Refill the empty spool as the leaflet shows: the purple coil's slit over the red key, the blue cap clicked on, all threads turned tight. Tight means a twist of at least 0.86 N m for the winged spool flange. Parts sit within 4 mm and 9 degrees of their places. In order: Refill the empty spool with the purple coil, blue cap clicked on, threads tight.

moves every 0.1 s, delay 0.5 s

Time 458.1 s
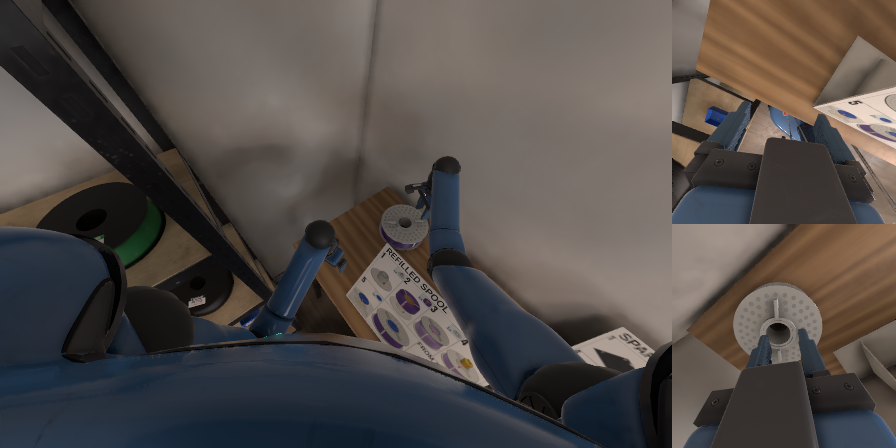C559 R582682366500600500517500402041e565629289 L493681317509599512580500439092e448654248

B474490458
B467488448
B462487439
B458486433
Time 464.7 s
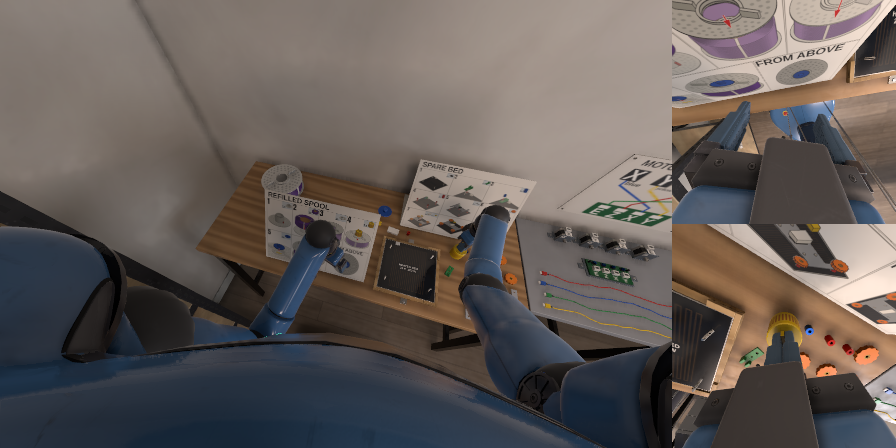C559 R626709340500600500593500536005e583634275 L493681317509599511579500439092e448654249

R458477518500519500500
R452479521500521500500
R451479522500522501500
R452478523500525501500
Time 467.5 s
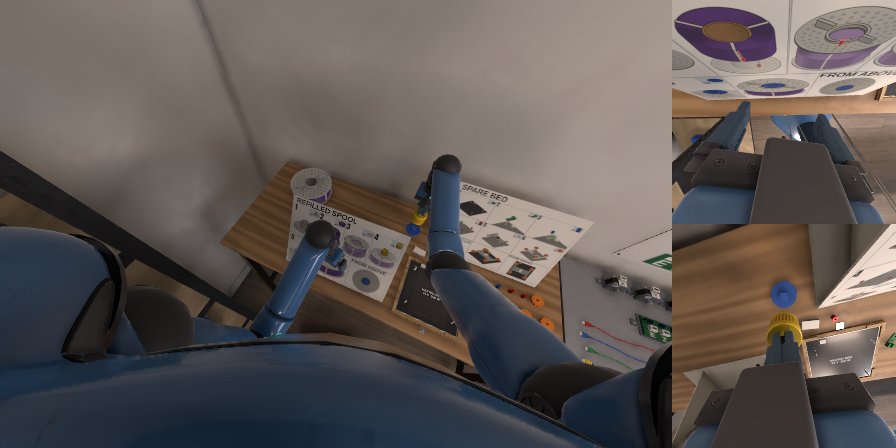C559 R581679365500600500587500450005e566630284 L493681317509599511579500439092e448654248

B532516557
B531515554
B529514550
B526513546
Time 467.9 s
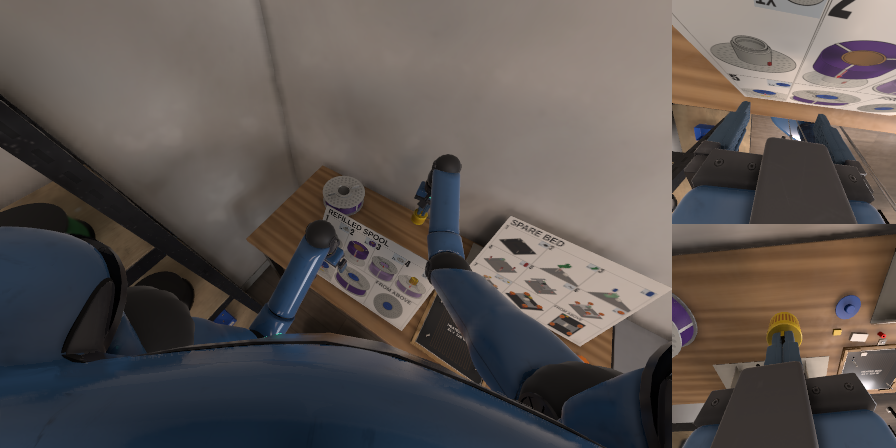C559 R581679365500600500587500450005e564630287 L493681317509599511579500439092e447654249

B523511542
B520509536
B517507529
B513506521
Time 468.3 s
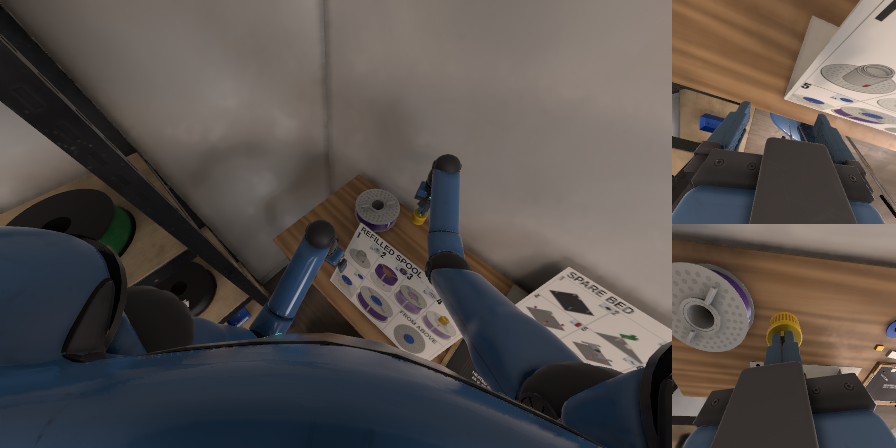C559 R581679364500600500587500450005e566630283 L493681317509599511579500439092e449654247

B508504514
hold
hold
hold
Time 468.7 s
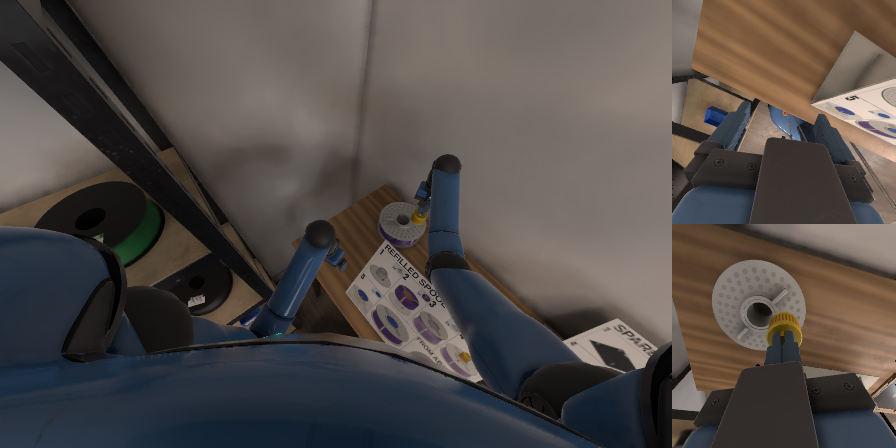C559 R581679364500600500587499450005e566630285 L493681317509599511579500439092e449654247

hold
hold
hold
hold
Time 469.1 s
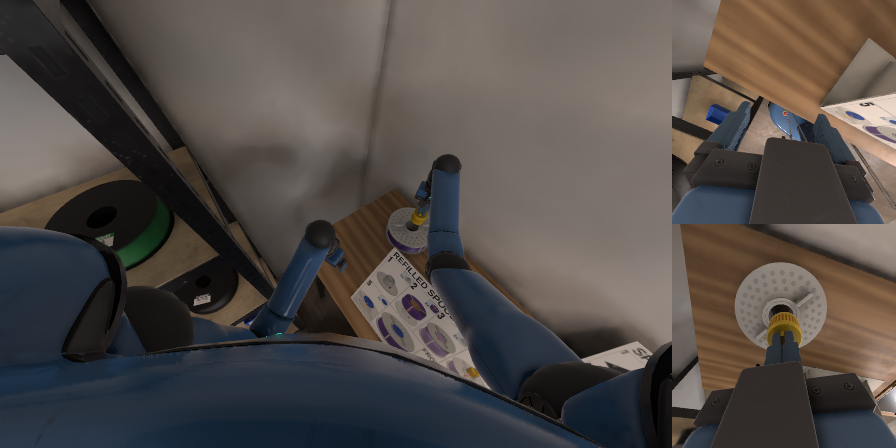C559 R581679364500600500587499450005e565630286 L493682316509599511579500439092e448654248

hold
hold
hold
R499505500500502500500
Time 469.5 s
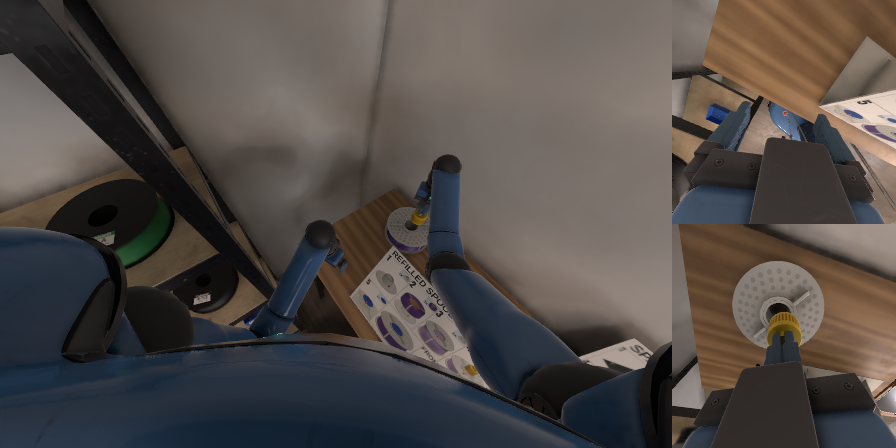C559 R581679365500600500587500450005e564630287 L493681317509599511579500439092e447654249

R498512501500504500500
R497518502500506500500
R496521502500508500500
R497517501501507500500
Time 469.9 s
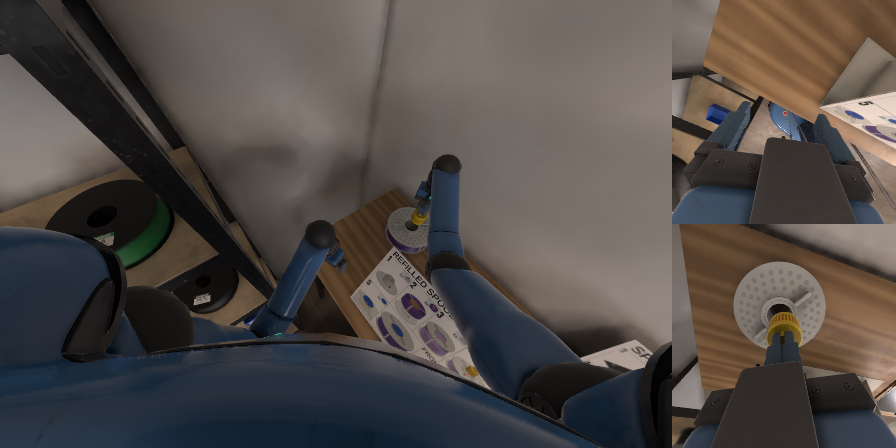C559 R581679364500600500587500450005e564630287 L493681317509599511579500439092e448654248

R498512500501505500500
R499506500
hold
hold
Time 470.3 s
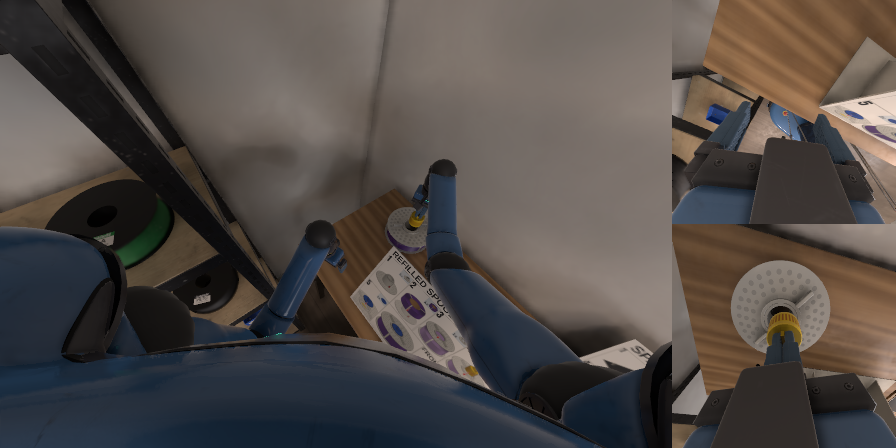C559 R580684365500600500584500445005e564630287 L493681317509599511579500439092e448654249

hold
hold
hold
hold
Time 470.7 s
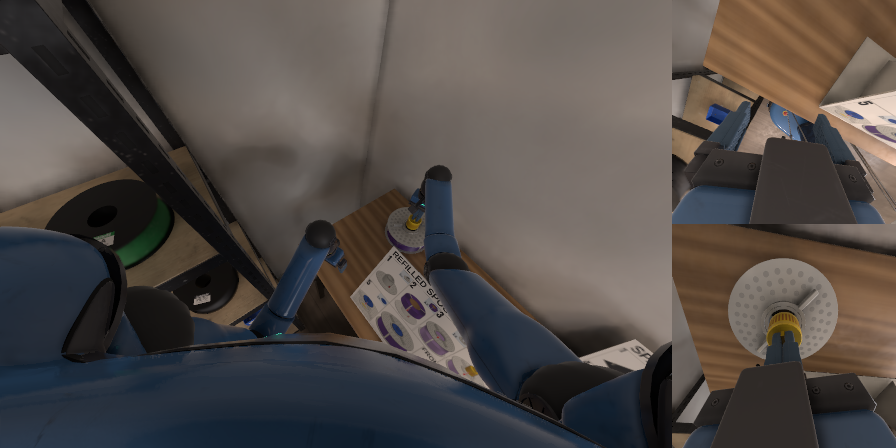C559 R579690366500600500579500439005e563630287 L493681317509599511579500439092e448654249

hold
hold
R500499499
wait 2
R500504500
R499508500
R499509500
R500510499
R500511500
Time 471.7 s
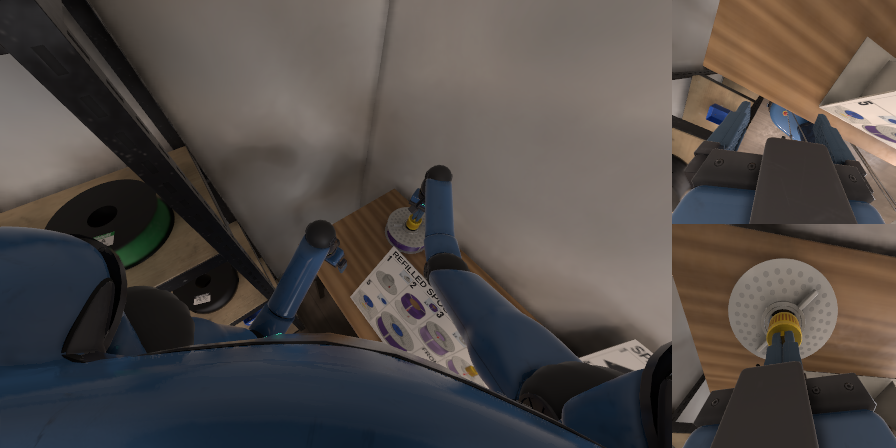C559 R579690365500600500579500439005e564631287 L493681317509599511579500439092e448654249

R500511500
R500511500
R500512500
R500515500
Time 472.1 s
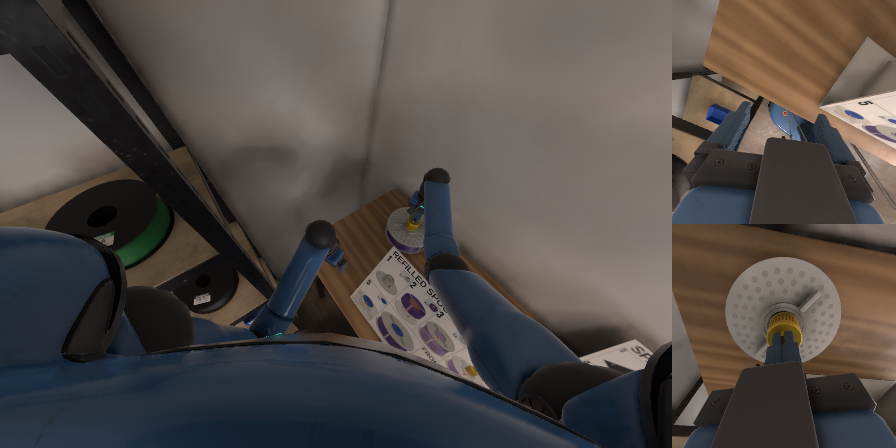C559 R579693365500600500579500439005e563630287 L493681317509599511579500439092e448654249

R500518500
R500518499
R500516499500500500511
R500509500
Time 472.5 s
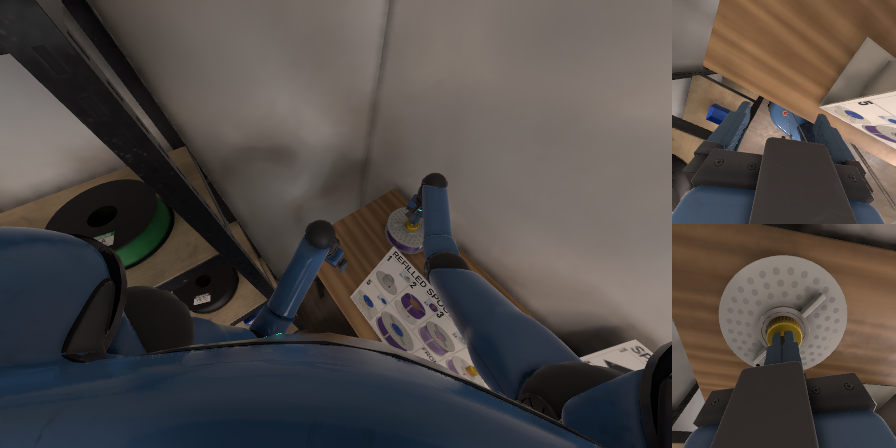C559 R579699365500600500579500439005e564630287 L493681317509599511579500439092e448654249

hold
hold
R499500499
hold
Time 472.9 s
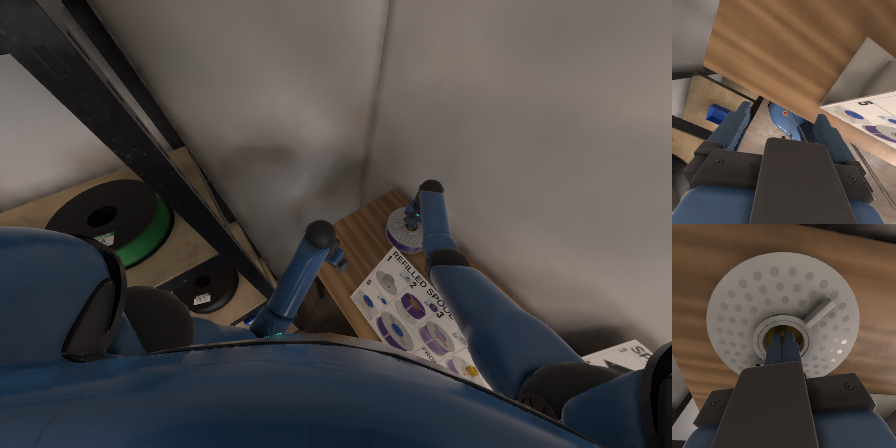C559 R579707365500600500579500439005e564628289 L493681317509599511579500439092e448654248

R500500500
hold
hold
R500492500
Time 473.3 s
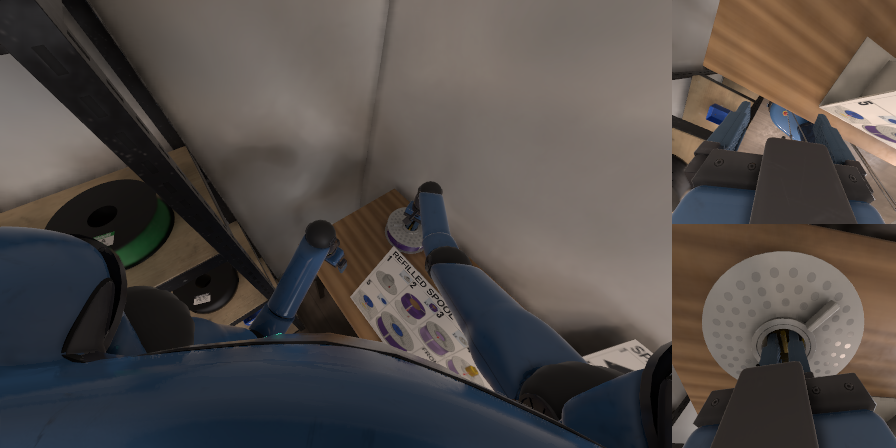C559 R579708365500600500579500439016e564628290 L493681317509599511579500439092e448654249

R500483500
R500475499500501500500
R500471500500505500518
R502478501499518500500
R504487503499532501533
R505492504500535501500
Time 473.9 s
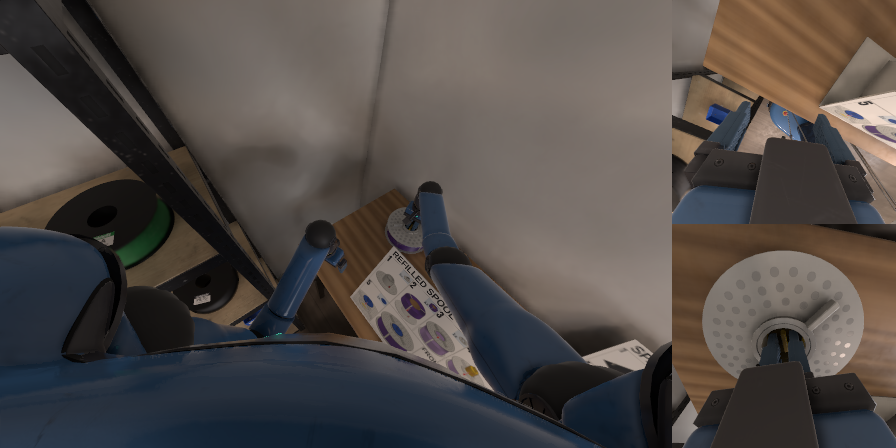C559 R579707365500600500579500439016e564628289 L493681317509599511579500439092e448654248

R505494503500532500539
R503495502500525500500
R502496501500516500500
R501498500500508500500
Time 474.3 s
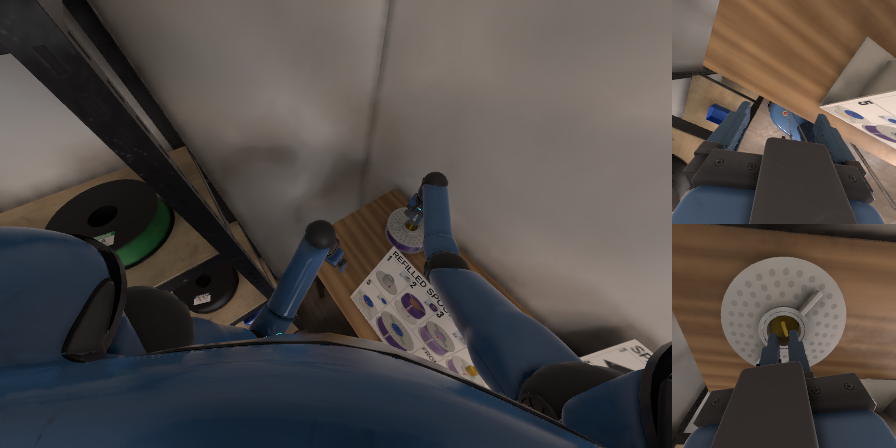C559 R579696366500600500571500429016e564630288 L493681317509599511579500439092e448654249

hold
hold
hold
B496497495
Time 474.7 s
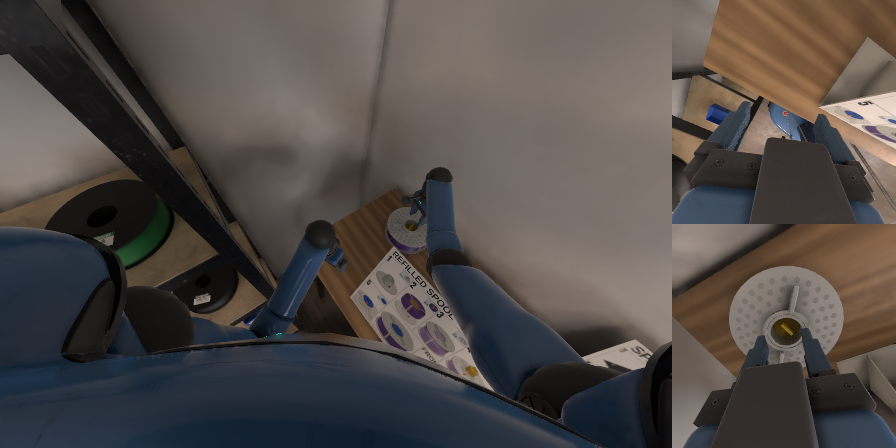C559 R581693367499600500530500405055e565628289 L493681317509599511579500439092e447654248

B489492486
B480486476
B472480468
B466476461
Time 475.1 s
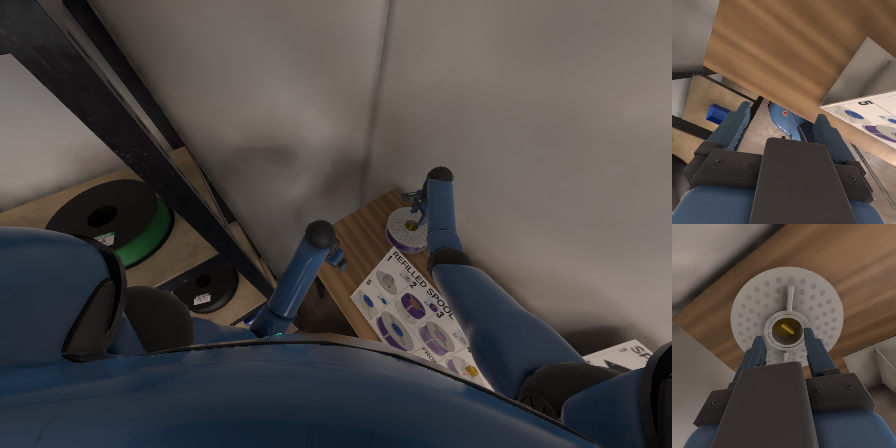C559 R582693367499600500523500403055e565628289 L493681317509599511579500439092e448654249

B462473455
B460472451
B459472450
B459473451
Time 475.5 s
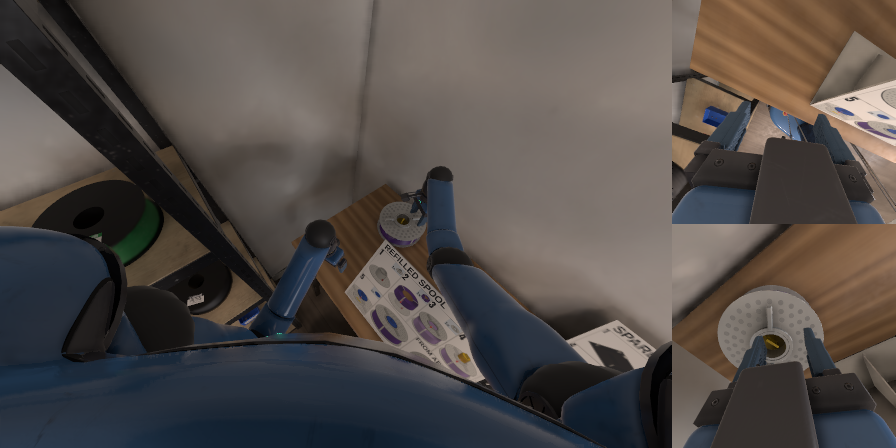C559 R582693366500600499523499403055e565628290 L494682316509599511579499439092e448654247

B462474455
B466477459
B472480465
B478485473
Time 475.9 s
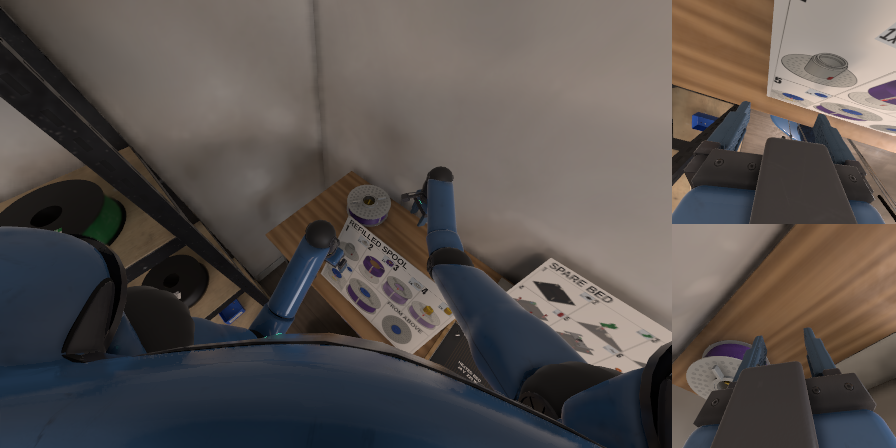C559 R581693367499600500523500403055e561628293 L493681317508599511579500439092e445654250

B486490483
B494495492
hold
hold
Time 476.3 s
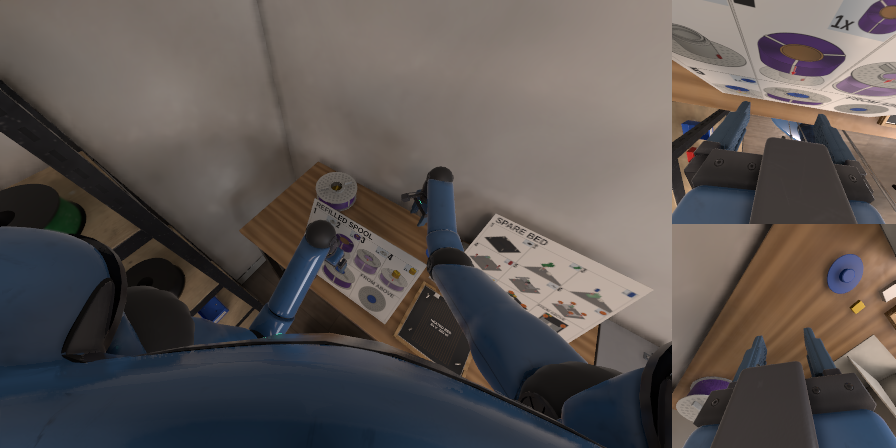C559 R581693368499600500523500403055e563628293 L493681317508599512579500439092e446654251

hold
hold
hold
hold
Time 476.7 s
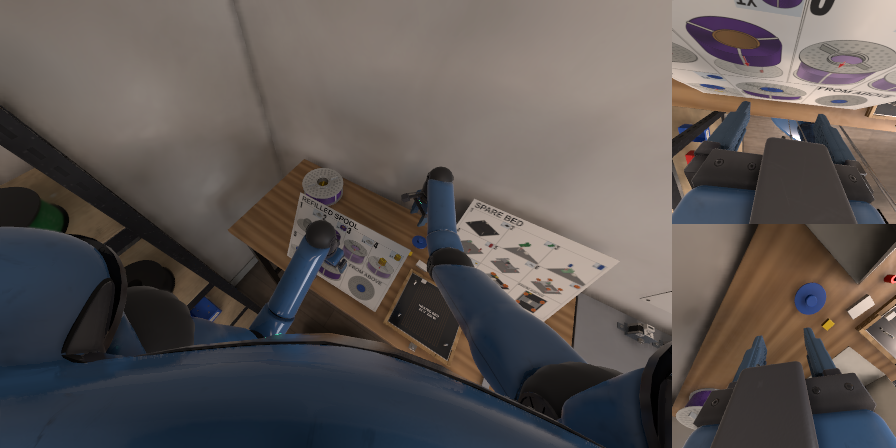C559 R581693368499600500523501403055e565628290 L493681317508599512579501439092e447654250

hold
R499500501
hold
R500500500
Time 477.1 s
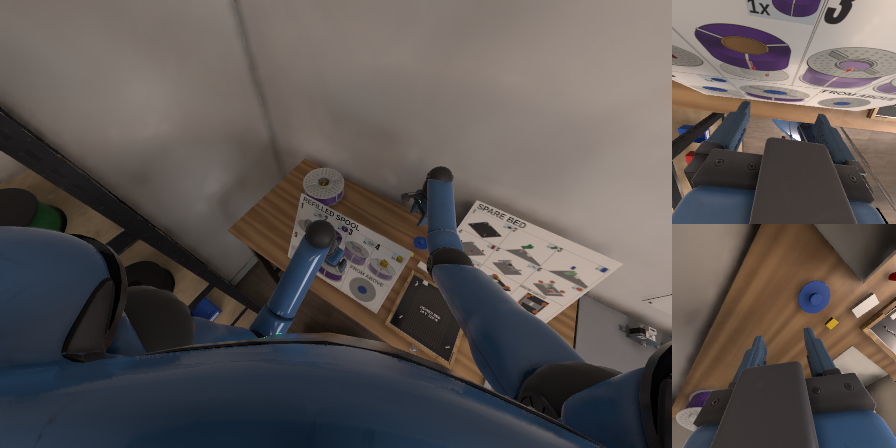C559 R582693367499600500523500403055e565628289 L493681317509599511579500439092e448654248

R503504496500505500500
R506509491500511500500
R509515485500518500500
R512520480500524500500
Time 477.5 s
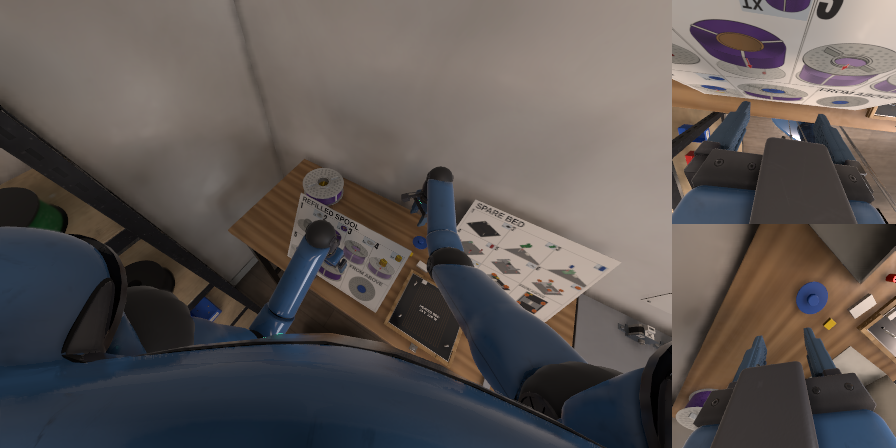C559 R581693367499600500523500403055e565628289 L493681317509599511579500439092e448654249

R514523479500526500500
R513523479500526500500
R510518483500521499500
R507513488500515499500
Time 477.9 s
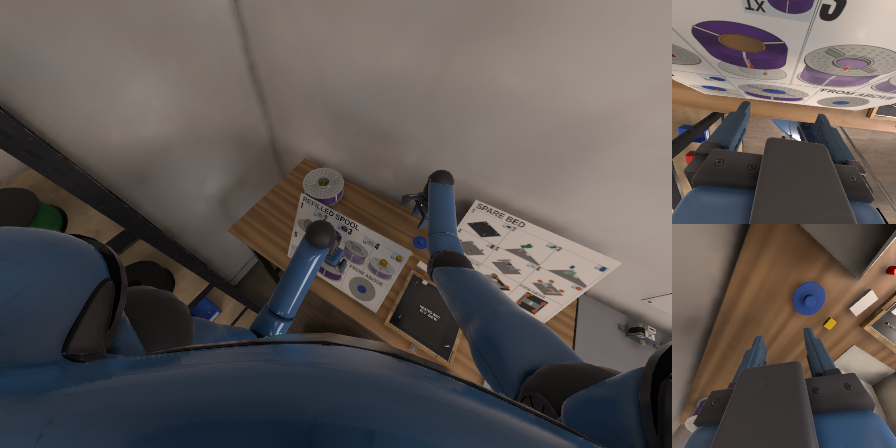C559 R583696365499600500512500401055e565629288 L493681317509599511579500439092e448654249

R504506494500508500500
R501502497500503500500
R500500500
hold
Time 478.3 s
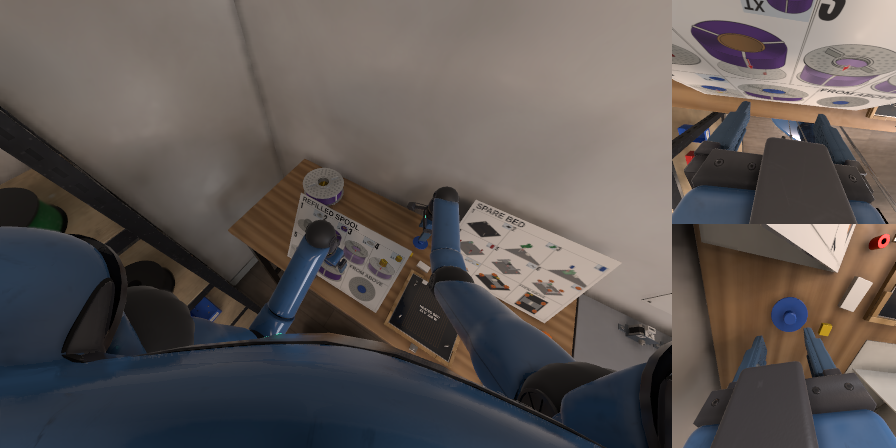C559 R589706355499600500473500404055e567635280 L493681317509599511579500439092e448654249

hold
hold
hold
R500506500
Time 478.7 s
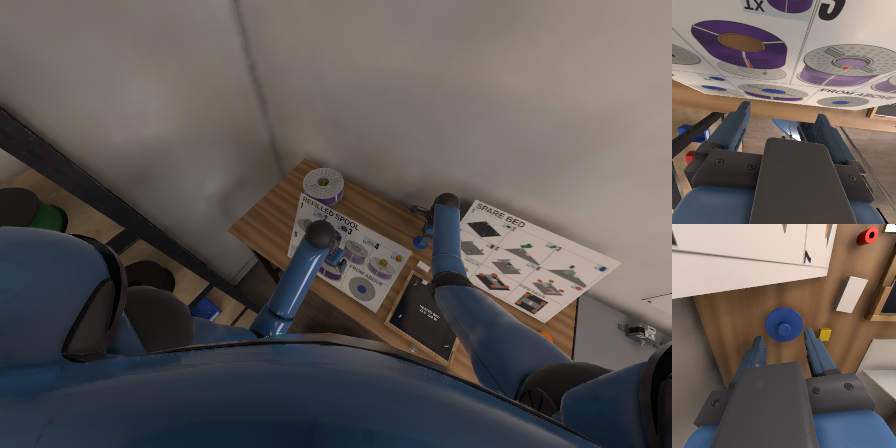C559 R590708353500600500462500407055e567637277 L493681317509599511579500439092e448654249

R501513500500500500497
R501517500
R500517500
R500514499
R500510500
R500505500500500500480
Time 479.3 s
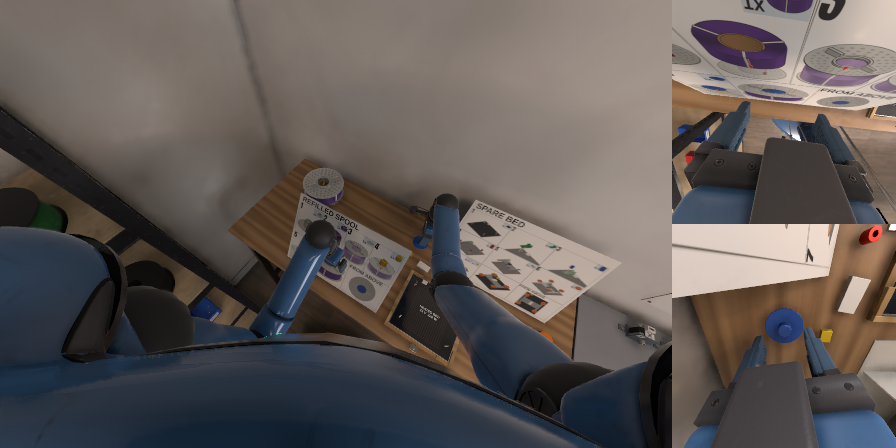C559 R590710353500600500463500407055e567637278 L493681317509599511579500439092e448654249

hold
hold
R500500499500500500476
hold
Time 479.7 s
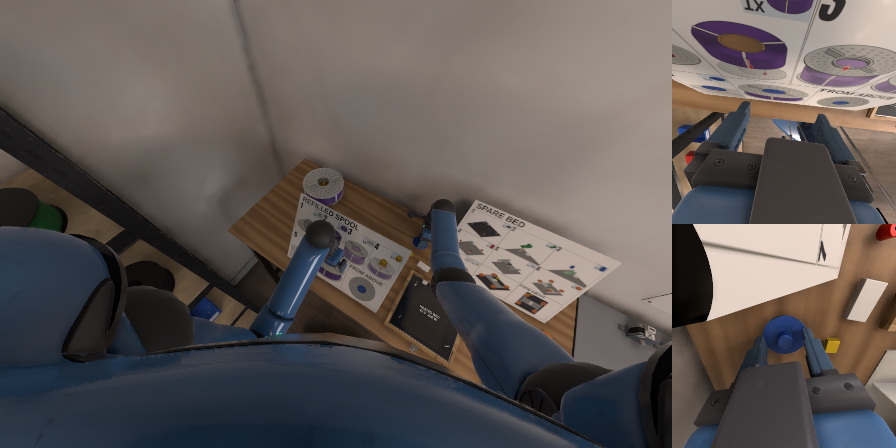C559 R590717353500600500463500407052e568635280 L493681317509599511579500439092e448654248

hold
hold
hold
hold
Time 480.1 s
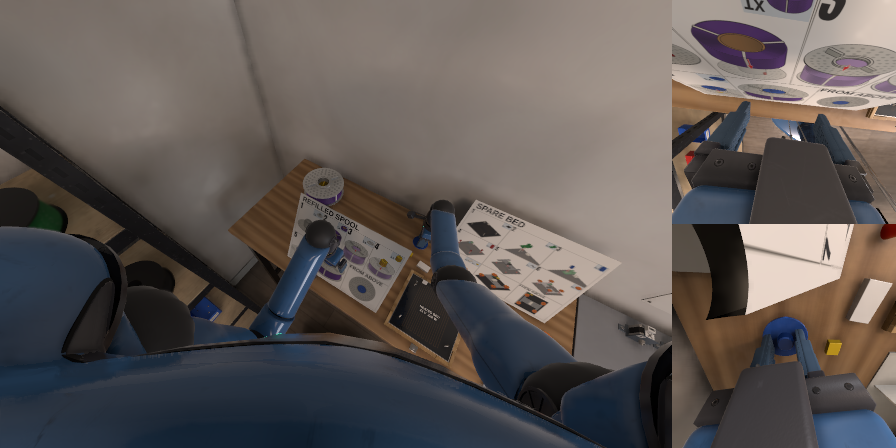C559 R590718353500600500463500407025e568635280 L493681317509599511579500439092e448654249

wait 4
R500490500500499500500
R498480502500497500500
R493470510500492500500
R487463517500486500500
R483462522500482500500
R481467524500480500500
R485474520500483500500
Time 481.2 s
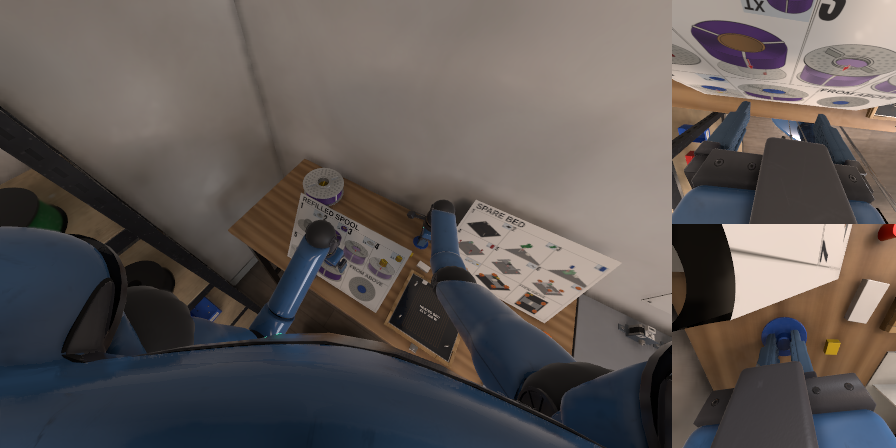C559 R590716353500600500463500407020e568635279 L493681317509599511579500439092e448654248

R490483513499489500500
R495492506500495500500
R499497501
R500500499500500501500
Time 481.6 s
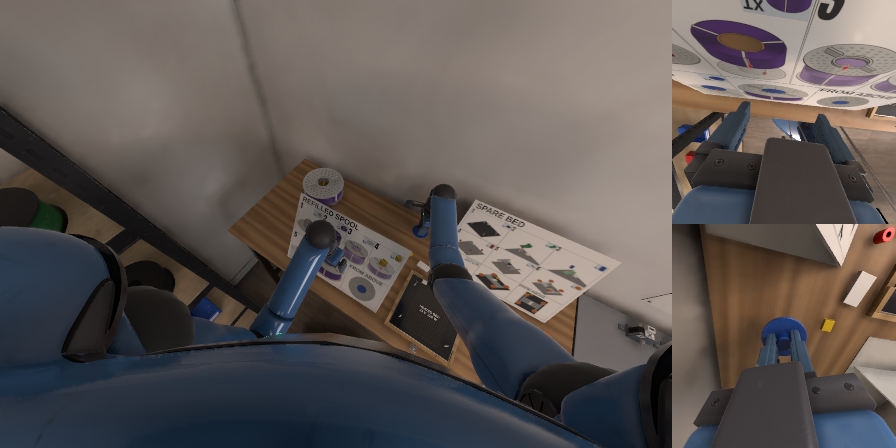C559 R585702360500600500482500402020e566634283 L493681317509599511579500439092e448654249

R500500499
hold
hold
B503502503
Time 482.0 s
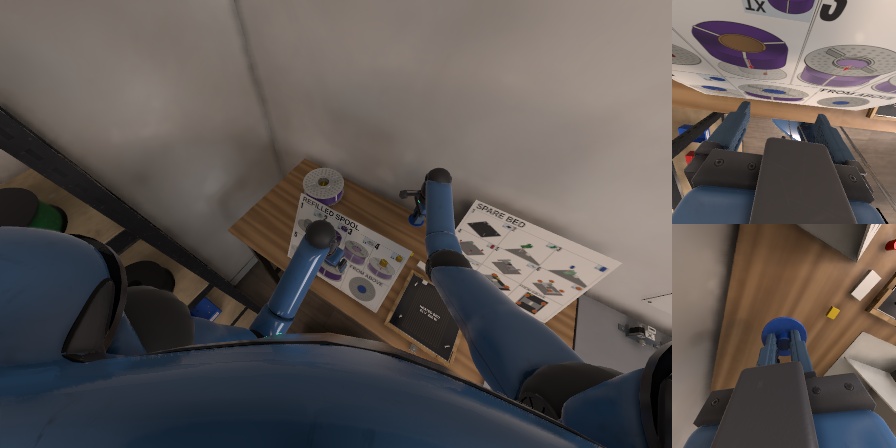C559 R581694366500600500500500400020e565629288 L493681317509599511579500439092e448654248

B508506510
B513510517
B518514522
B522518528
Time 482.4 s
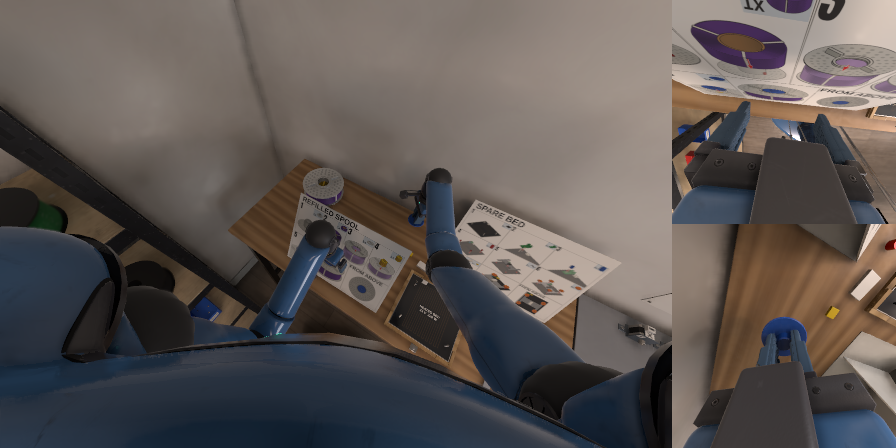C559 R581694366499600500500500400020e565629288 L493681317509599511579500439092e448654249

B526522533
B529524536
B531525539
B531525541
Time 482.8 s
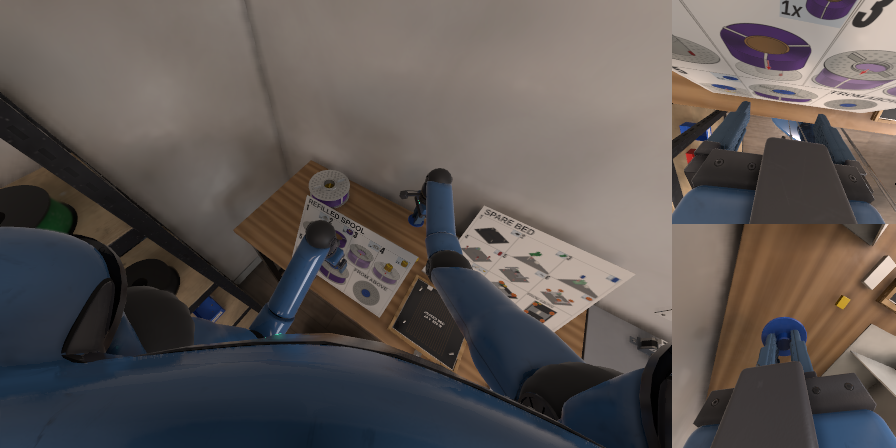C559 R580693367499600500500500400020e565629288 L493681317508599512579501439092e447654249

B531526541
B531526540
B530524538
B527522535
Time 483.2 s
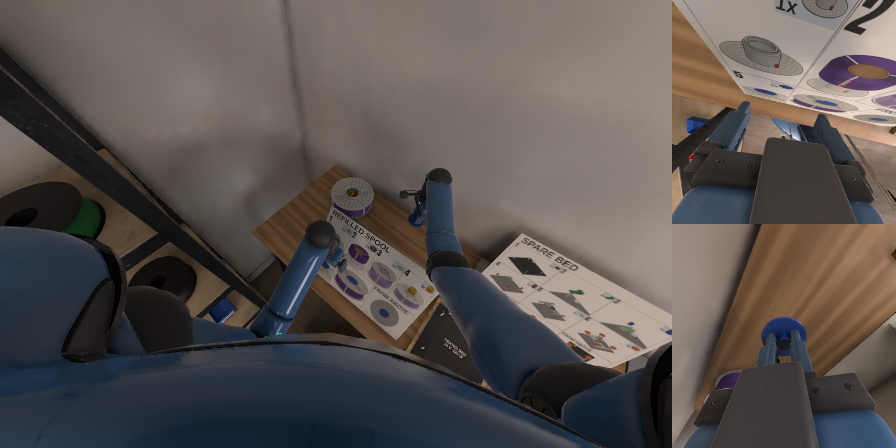C559 R581694366499600500500500400020e567629285 L493681317509599511579500439092e449654247

B524520531
B520516526
B516512520
B511508514
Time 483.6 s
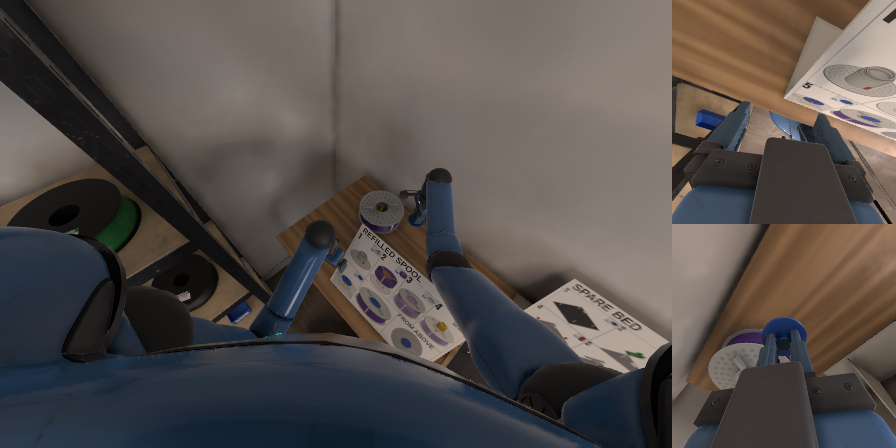C559 R581694366500600500500500400020e566629285 L493681317509599511579500439092e449654247

B506504507
hold
hold
hold
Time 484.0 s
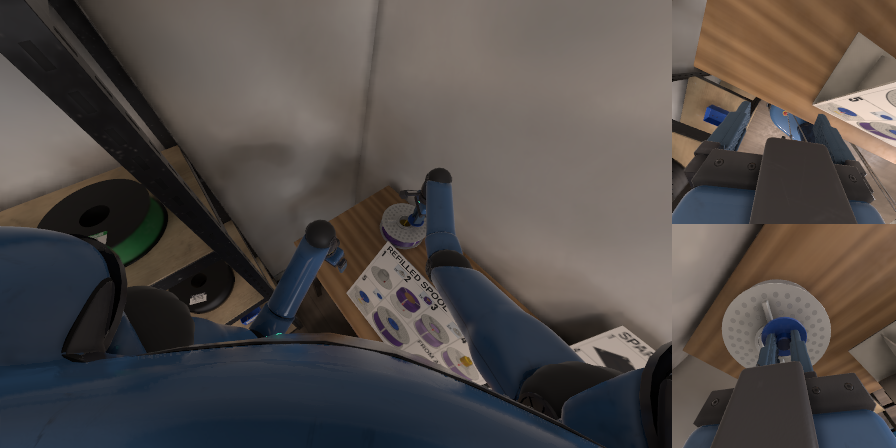C559 R581694366500600500500500400020e566629286 L494682316509599511579500439092e449654247

hold
hold
hold
R498506500
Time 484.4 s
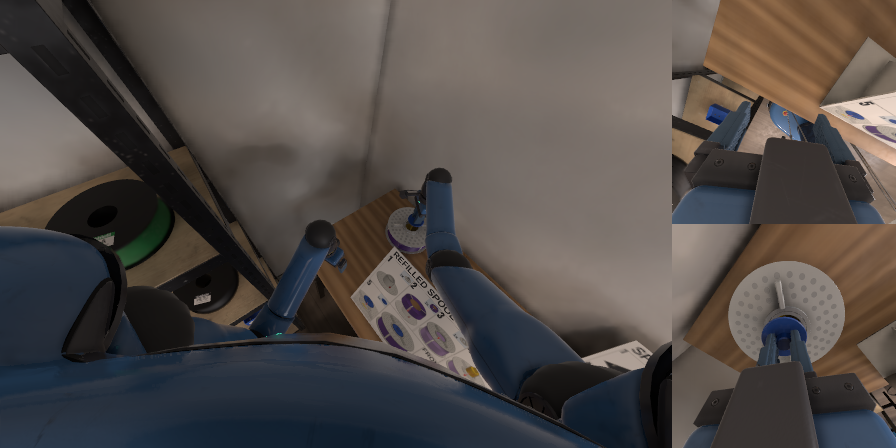C559 R581694366500600500500500400020e565629287 L493681316509599511579500439092e448654248

R496511499
R496513499
R496511499
R497506499
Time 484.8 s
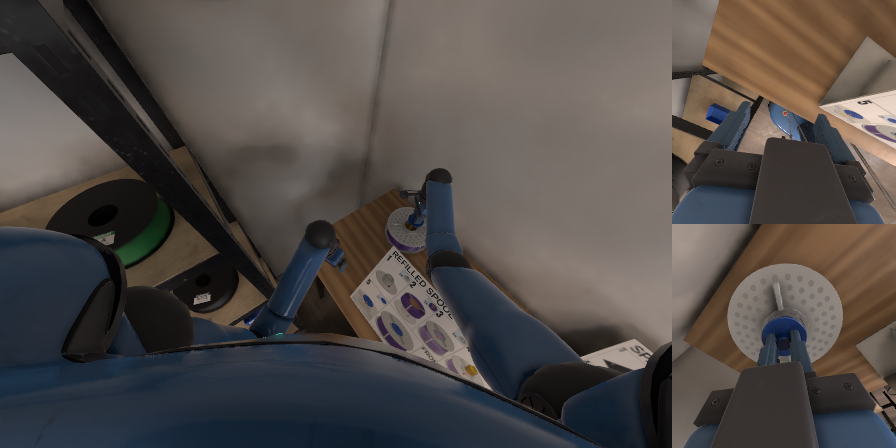C559 R581694366499600500500500400020e565629288 L493681317509599511579500439092e448654249

hold
R500500500
hold
hold
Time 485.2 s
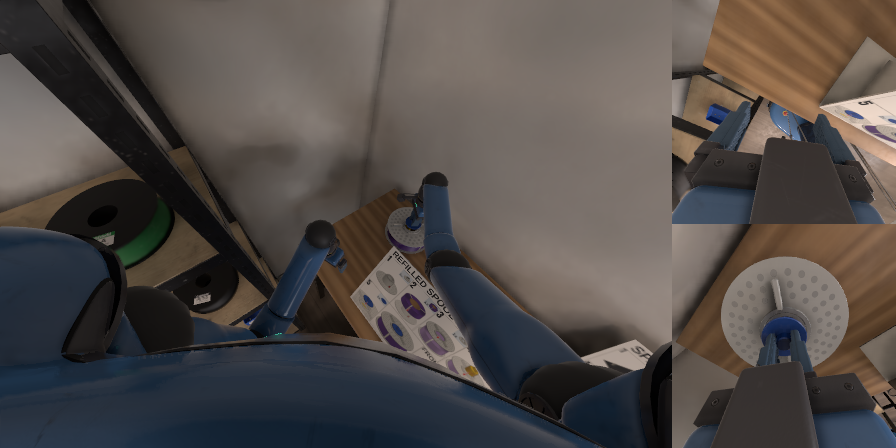C559 R579699366500600500500500400020e564629288 L493681317509599511579500439092e447654249

hold
hold
R499500500500500504500
R498500500501500509500
R499501500501500509500
